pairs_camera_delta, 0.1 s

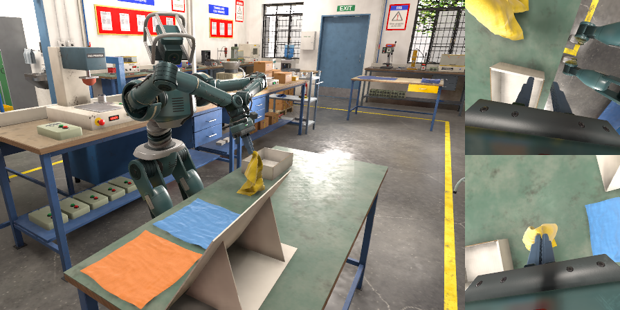R 76 -18 1318, 35 93 10, -52 28 -80, 2. L 43 -60 1506, -1 94 34, -85 -19 49, 34. Base. Camera 621, 1 -94 -33

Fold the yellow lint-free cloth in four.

R: position x=+22 y=+24 z=-6 rotation rx=-1.2 ry=+0.6 rz=-1.8 grip=+1 | L: position x=-11 y=+20 z=+2 rotation rx=+0.0 ry=+0.2 rz=+0.1
